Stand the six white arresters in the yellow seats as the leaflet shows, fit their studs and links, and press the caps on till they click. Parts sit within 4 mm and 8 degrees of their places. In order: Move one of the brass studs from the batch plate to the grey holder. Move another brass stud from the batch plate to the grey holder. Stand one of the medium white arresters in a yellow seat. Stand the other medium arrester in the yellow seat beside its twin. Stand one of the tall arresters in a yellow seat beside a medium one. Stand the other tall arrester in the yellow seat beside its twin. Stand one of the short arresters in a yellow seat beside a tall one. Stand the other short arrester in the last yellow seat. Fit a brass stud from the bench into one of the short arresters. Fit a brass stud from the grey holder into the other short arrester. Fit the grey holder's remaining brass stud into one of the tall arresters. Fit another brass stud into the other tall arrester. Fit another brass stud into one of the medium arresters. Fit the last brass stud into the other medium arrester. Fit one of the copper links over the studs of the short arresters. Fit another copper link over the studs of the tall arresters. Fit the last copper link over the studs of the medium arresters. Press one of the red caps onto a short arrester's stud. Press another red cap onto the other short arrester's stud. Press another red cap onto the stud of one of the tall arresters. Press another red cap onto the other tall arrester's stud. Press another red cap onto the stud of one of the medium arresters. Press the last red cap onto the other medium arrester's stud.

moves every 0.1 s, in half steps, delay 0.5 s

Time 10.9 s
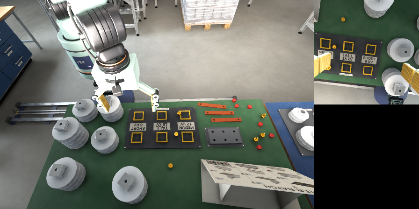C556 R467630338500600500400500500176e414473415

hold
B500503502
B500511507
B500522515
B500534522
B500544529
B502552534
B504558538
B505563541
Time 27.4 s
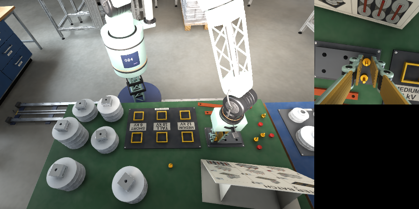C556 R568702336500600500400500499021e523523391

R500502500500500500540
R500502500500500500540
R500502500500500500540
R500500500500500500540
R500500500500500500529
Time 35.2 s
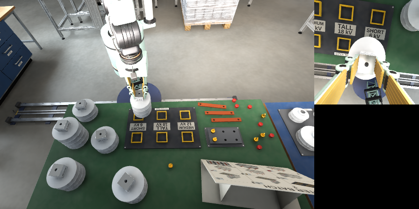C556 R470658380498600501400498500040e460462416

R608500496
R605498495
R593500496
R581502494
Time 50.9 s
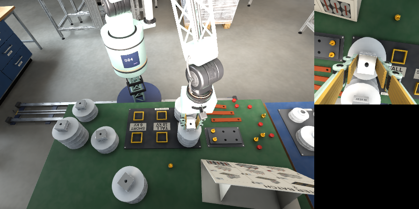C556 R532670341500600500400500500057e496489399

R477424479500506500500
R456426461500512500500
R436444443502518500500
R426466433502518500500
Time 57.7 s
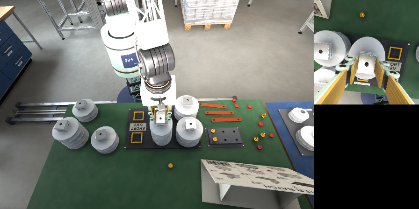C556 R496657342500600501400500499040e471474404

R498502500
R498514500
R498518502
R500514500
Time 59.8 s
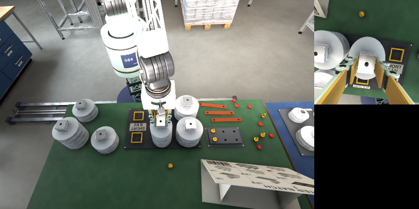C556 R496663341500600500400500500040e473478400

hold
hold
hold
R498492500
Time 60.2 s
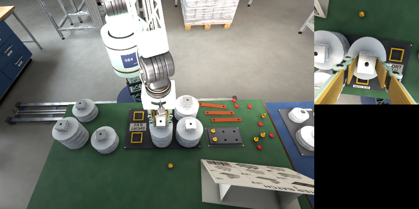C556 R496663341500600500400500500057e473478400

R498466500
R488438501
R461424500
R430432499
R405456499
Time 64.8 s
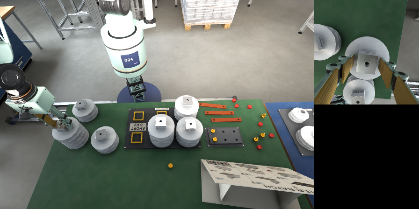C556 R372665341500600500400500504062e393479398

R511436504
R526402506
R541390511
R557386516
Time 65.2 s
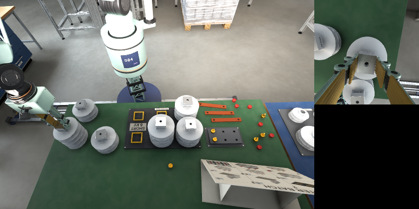C556 R372665341500600500400500503044e393479398

R566392520
R579410523
R590434527
R599452531
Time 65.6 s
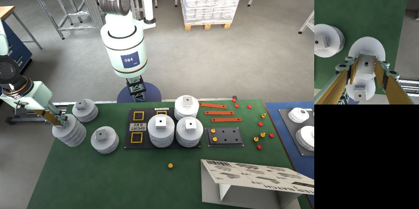C556 R375655341500600501400500503040e397473404

R606464534502498498500
R608476533
R611478537
R610478533
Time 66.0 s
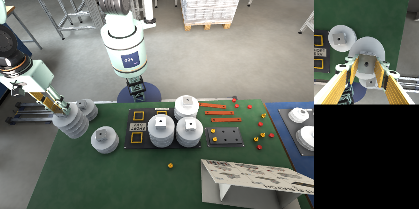C556 R388635345499600500400499503040e408460418

R609480531502498498500
R608480533
R608480533
R610480535
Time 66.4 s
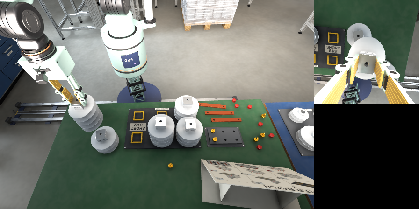C556 R410629352499600499400499503040e421453427

R612480533
R610480535502498498500
R610482533
R610482535
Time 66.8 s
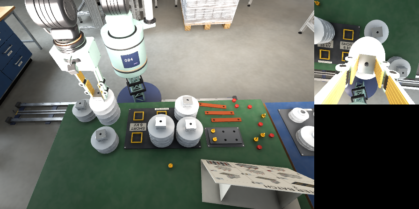C556 R432627359498600499400498502040e433449433

R610482533
R610484533501498496500
R607492531
R594520528
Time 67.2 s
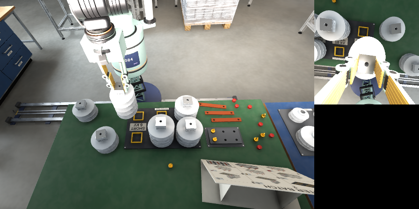C556 R455624366498600499400498502040e444447439

R577554524
R548580514
R524590507
R507586503
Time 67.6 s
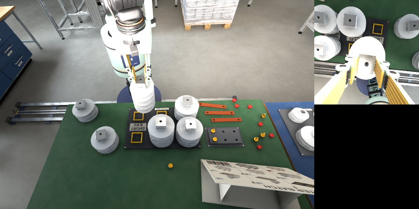C556 R478623373498600500400498501040e454447443

R500574502
R498556500502498500500
R498540500
R500524500
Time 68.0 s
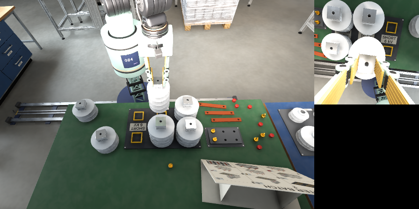C556 R494634378499600498400499500040e465451438

R500510500
R500500500
hold
hold
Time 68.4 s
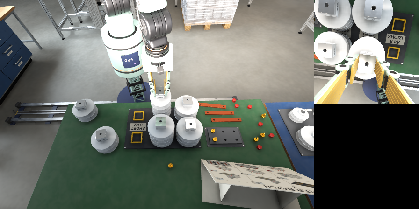C556 R495651378501600499400501500040e472460424

hold
R500502502
R500514502
R498520502
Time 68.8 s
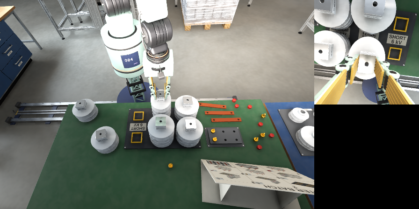C556 R495656378500600500400500499040e474463420

R500514500
R500508500
R500506502
R500498500
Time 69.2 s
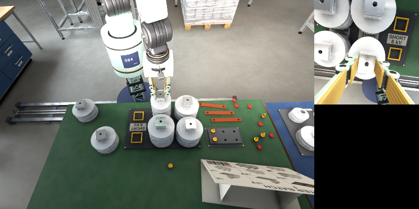C556 R495657378500600499400500499040e474464419

hold
hold
R500492500
hold
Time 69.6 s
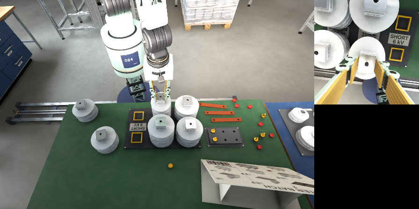C556 R495662378500600500400500499040e476467415

hold
hold
R500490500
hold
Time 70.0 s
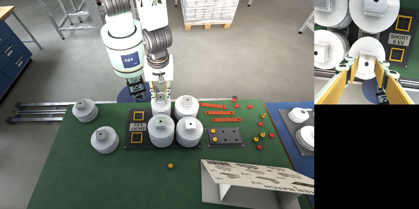C556 R495663378500600500400500499040e477467415

hold
hold
R500500500500500500533
hold
hold
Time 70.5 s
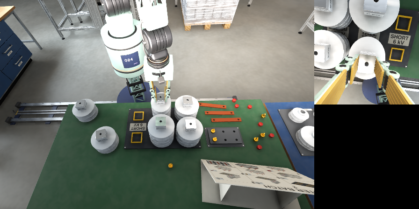C556 R495663378500600500400500499040e477467415

hold
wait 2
R498494500
R498468500
R491440496
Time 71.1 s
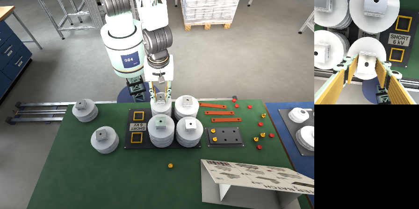C556 R495662378500600500400500499055e477467415

R463430482500496500500
R434442463500494500500
R409472449502492502500
R400498444502492502500
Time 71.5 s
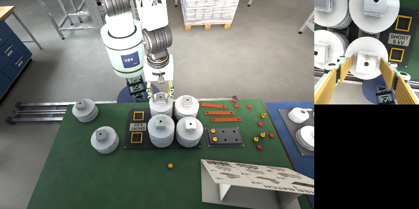C556 R495662378500600500400500499074e476467415

R397518441500492502500
R395522441498492502500
R395526443499490504500
R397530441499490504500
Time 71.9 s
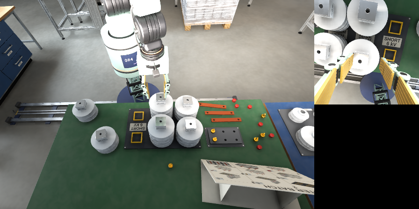C556 R489650374501600499400501497074e467459423

R398530445497492505500
R398532445497492505500
R398532445497490505500
R399534443497490505500
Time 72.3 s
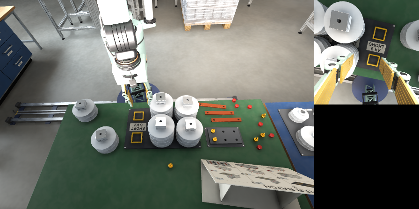C556 R468651362502600501400502491074e453462415

R400534446497492505500
R407534449497492505500
R423534458497494505500
R440530468497494505500
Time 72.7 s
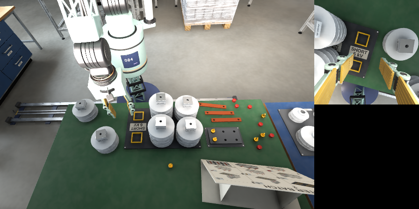C556 R447657351502600501401502484074e441468404

R463526480
R479518488
R491510496
R496504501498500502500
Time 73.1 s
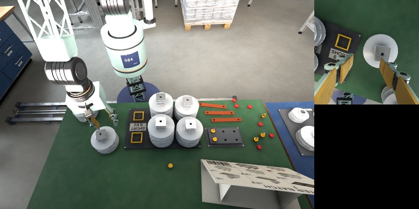C556 R427663339502600501403502478074e428475395

hold
hold
R502530500500502500500
R502558500
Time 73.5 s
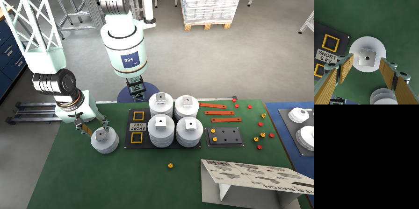C556 R418668334501600501403501475074e422480390

R502566498500502500500
R500546500
R500522500
hold
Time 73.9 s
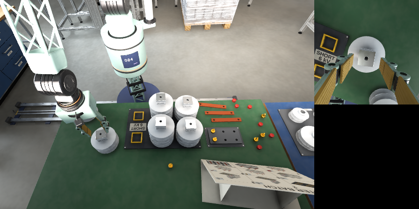C556 R418669334500600500403500475074e422480390

hold
hold
R500500500500500500460
R500500500500500500460
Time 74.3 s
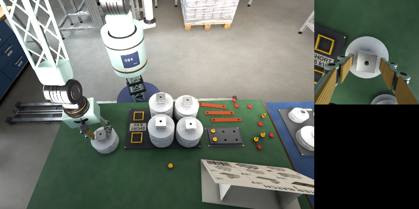C556 R418680334500600501403500476074e422488383

R500500500500500500460
R500500500500500500464
hold
hold
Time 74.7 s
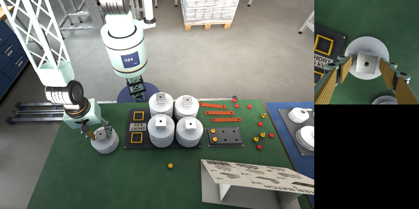C556 R418681334500600500403500476074e422489382

R502494500
R504470499
R511440502500502500500
R530412506498506500500
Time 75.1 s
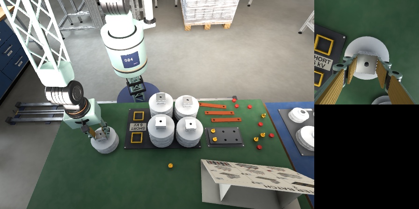C556 R418681334500600500403500476048e422489382

R551400509498508500500
R570404511500510500500
R579416515500510500500
R587430515500510500500
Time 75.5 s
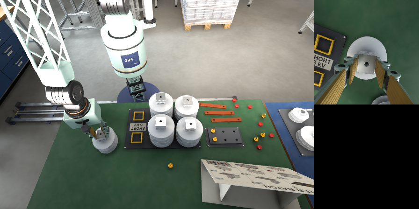C556 R418680334500600500403500476043e422488383

R594438518500510498500
R598454517502510498500
R598482517501510496500
R581526513502508498500
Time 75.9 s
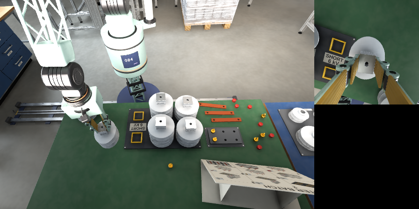C556 R428661336500600500402500482039e429475395

R554562511500508498500
R528578504499508496500
R509570504502508498500
R498556502502506498500
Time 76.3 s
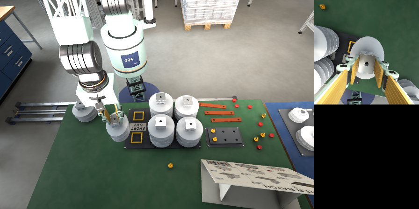C556 R447650339499600500401499489038e441467405

R498544500502504500500
R498526502
R500512500500502500500
R500502500
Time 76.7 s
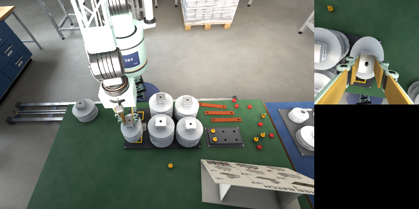C556 R459661341499600499400499495037e450473399

hold
hold
hold
R500506500
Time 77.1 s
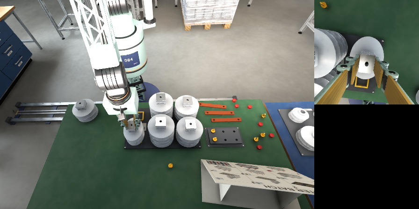C556 R459671342500600500400500499037e451480392

R498518502
R498524502
R500518500
R500510500
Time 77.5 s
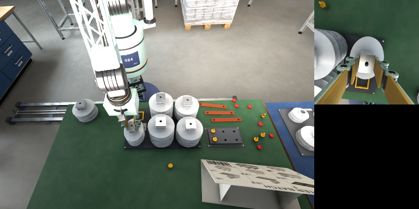C556 R459672341500600500400500499037e451481391

R500508500
R500500500
hold
hold
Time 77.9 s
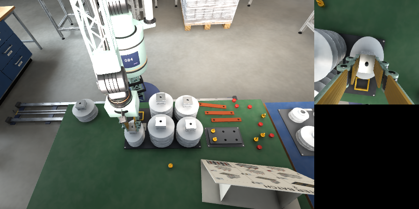C556 R459676342500600500400500499037e451484388

R500494500
hold
hold
hold
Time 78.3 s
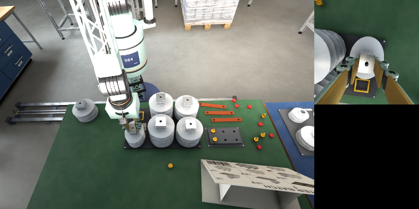C556 R459679341500600500400500499037e452485387

hold
hold
hold
hold
R500500500500500500537
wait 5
R500494500
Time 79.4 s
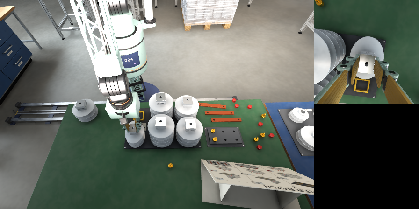C556 R459679341500600500400500499038e452485387

R498470500
R493444504
R474426514
R450426525500498500500
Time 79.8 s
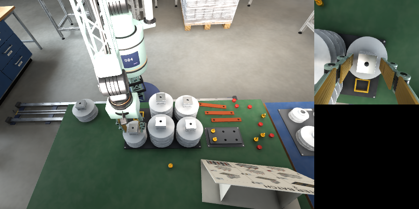C556 R459679341500600500400500499074e452485387

R426446537500496500500
R410472547502496500500
R404496546502496502500
R400504549502496502500
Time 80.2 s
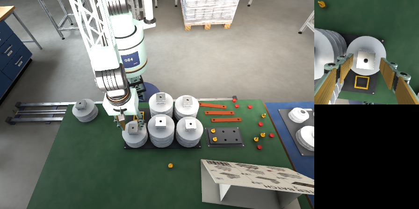C556 R458671342500600500400500499074e451481391

R403506550502496502500
R401508551503496503500
R401508551503496503500
R400508549
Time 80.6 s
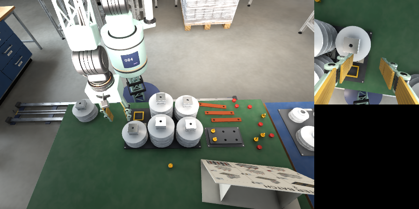C556 R442661350501600499400501497074e440470401

R400510549503496503500
R401508551
R401510551501496504500
R402508548501496504500
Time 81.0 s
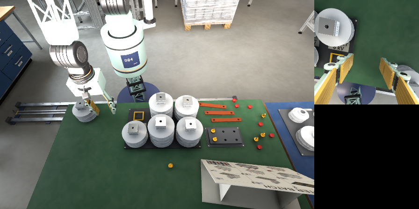C556 R422662360501600499400501494074e426468404

R406510548503496503500
R413512542
R428514536503498505500
R445516529
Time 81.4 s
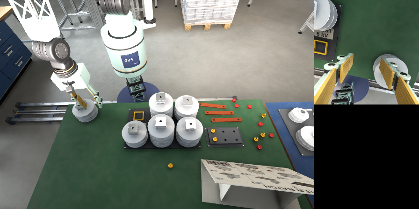C556 R401664371502600499400502491074e410467407

R465516518501498504500
R481514508
R493508504
hold
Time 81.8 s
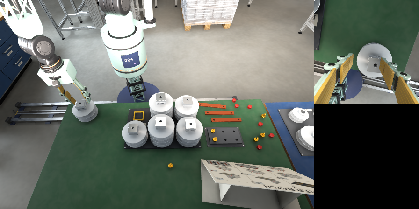C556 R382666380502600499401502489074e395468411

hold
hold
R502530500
R502558500500502500500
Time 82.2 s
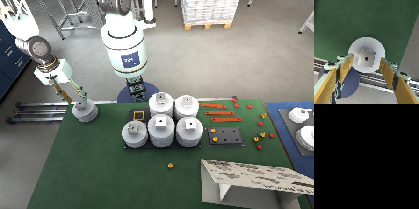C556 R376669383501600499401501488074e388470411

R502564498
R500546502
R500522502
hold
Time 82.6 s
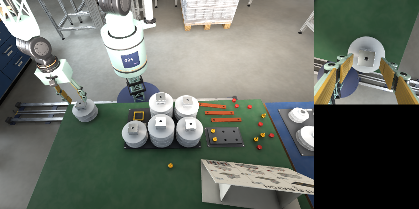C556 R376669383500600499401500487074e388470411

hold
R500500500
hold
hold
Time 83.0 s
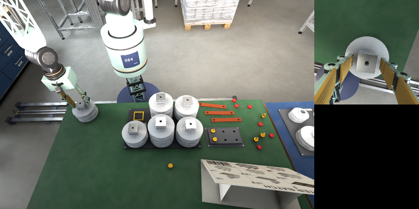C556 R376680383500600500401500488074e384479401

R500500500500500500460
R500500500500500500460
R500500500500500500460
R500500500500500500464
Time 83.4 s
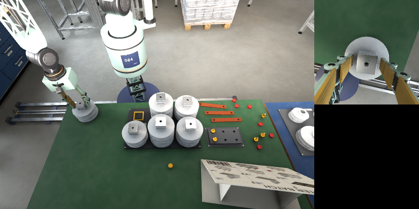C556 R376681383500600500401500488074e384480401

hold
hold
R502484500
R506454501
R522422499500502502500
